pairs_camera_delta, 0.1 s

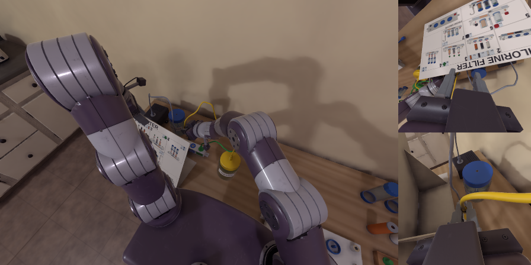R -71 -13 825, -57 -2 82, 66 -61 44, 13. L -229 -62 665, 27 44 86, -45 -73 52, 44. Base. Camera 827, 0 -58 -81

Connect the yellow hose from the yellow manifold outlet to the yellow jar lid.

R: position x=-3 y=+25 z=+27 rotation rx=+0.4 ry=+1.6 rz=+2.3 grip=-12 | L: position x=+0 y=+0 z=+0 | base forward=+0 left=+0 turn_left=+0.0
